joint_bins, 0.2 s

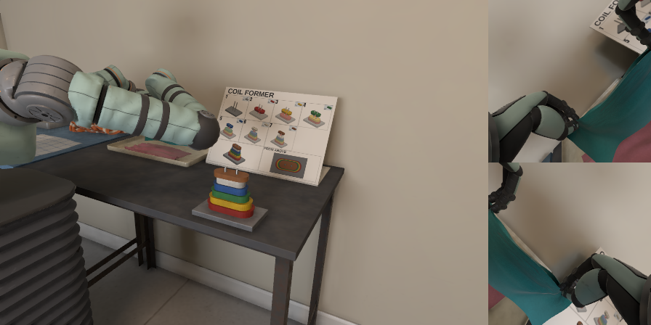R joints 63 51 -41 112 52 -95 90, 617 -164 167, 35 0 -94, 94 -1 35, 0, tips 9 35 102, 18 37 104, 4 47 103. L joints 78 32 -56 100 51 -105 106, 618 17 167, 36 0 -93, -93 0 -36, 0, tips 14 -39 102, 21 -48 105, 4 -49 103. Torso joints 187. Base. Camera -290 -825 407, 85 41 -34, 45 -89 3

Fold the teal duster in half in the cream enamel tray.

140 109 116 91 90 160 119 0 128 128 128 128 128 128 128 128 128 130 135 120 103 93 176 111 0 128 128 128 128 128 128 128 128 128 128 128 128 128
